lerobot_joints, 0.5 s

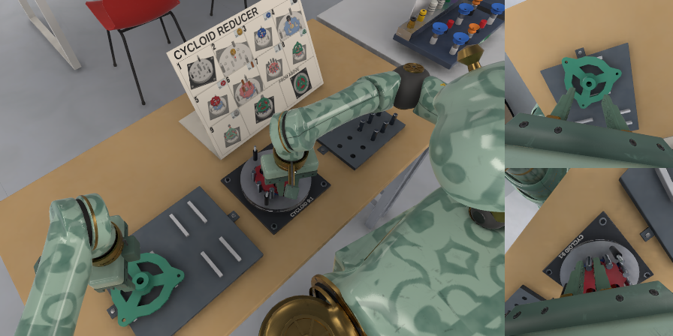R joints 89 3 -85 100 121 -120 -26, 389 59 63, 0 -1 -100, 29 96 -1, 18. L joints 103 93 -88 125 -126 115 66, 357 430 116, 1 0 -100, 96 -29 1, 50. Torso joints 272. Base. Camera 66 308 754, 50 -25 -83, -48 -88 -2
{"right_j1.pos": 89.2, "right_j2.pos": 2.9, "right_j3.pos": -84.6, "right_j4.pos": 100.5, "right_j5.pos": 120.7, "right_j6.pos": -119.8, "right_j7.pos": -25.7, "right_grip.pos": 16, "left_j1.pos": 103.1, "left_j2.pos": 93.2, "left_j3.pos": -87.9, "left_j4.pos": 124.8, "left_j5.pos": -126.0, "left_j6.pos": 115.1, "left_j7.pos": 66.3, "left_grip.pos": 46, "t1.pos": 272.4, "forward.pos": 0.0, "left.pos": 0.0, "turn_left.pos": 0.0}

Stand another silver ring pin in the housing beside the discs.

{"right_j1.pos": 93.6, "right_j2.pos": 5.6, "right_j3.pos": -83.5, "right_j4.pos": 102.9, "right_j5.pos": 125.3, "right_j6.pos": -119.7, "right_j7.pos": -23.1, "right_grip.pos": 21, "left_j1.pos": 103.1, "left_j2.pos": 93.1, "left_j3.pos": -87.8, "left_j4.pos": 124.9, "left_j5.pos": -126.0, "left_j6.pos": 115.2, "left_j7.pos": 66.4, "left_grip.pos": 46, "t1.pos": 272.5, "forward.pos": 0.1, "left.pos": 0.2, "turn_left.pos": 0.0}
